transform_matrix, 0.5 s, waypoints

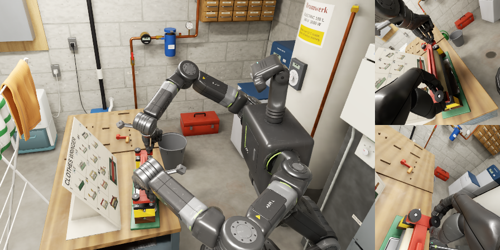R 490 -149 154, 0 -1 -100, -20 -98 1, 20, tips 14 28 125, 25 63 126, 6 64 126, -10 42 56, -22 42 51. L 482 122 153, 0 0 -100, -22 98 0, 21, tips 15 -29 125, 25 -64 126, 7 -65 125, -10 -43 56, -22 -42 51. Base. Camera 443 808 881, -10 -84 -54, -99 10 3
right matrix: 0.980 -0.201 -0.001 0.490 -0.201 -0.980 -0.007 -0.149 0.001 0.007 -1.000 0.154; gripper: 0.020; thumb: 0.014 0.028 0.125; index: 0.025 0.063 0.126; middle: 0.006 0.064 0.126; ring: -0.010 0.042 0.056; little: -0.022 0.042 0.051
left matrix: -0.976 -0.218 -0.004 0.482 -0.218 0.976 0.001 0.122 0.004 0.002 -1.000 0.153; gripper: 0.021; thumb: 0.015 -0.029 0.125; index: 0.025 -0.064 0.126; middle: 0.007 -0.065 0.125; ring: -0.010 -0.043 0.056; little: -0.022 -0.042 0.051
base: 0.000 0.000 0.000

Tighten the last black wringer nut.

right matrix: 0.999 -0.033 -0.005 0.489 -0.033 -0.999 -0.004 -0.148 -0.005 0.004 -1.000 0.156; gripper: 0.031; thumb: 0.015 0.024 0.125; index: 0.025 0.070 0.125; middle: 0.006 0.070 0.125; ring: -0.010 0.040 0.059; little: -0.021 0.041 0.054
left matrix: -0.930 -0.368 -0.004 0.482 -0.368 0.930 0.002 0.122 0.003 0.003 -1.000 0.155; gripper: 0.031; thumb: 0.015 -0.023 0.125; index: 0.025 -0.069 0.126; middle: 0.007 -0.069 0.125; little: -0.021 -0.042 0.051
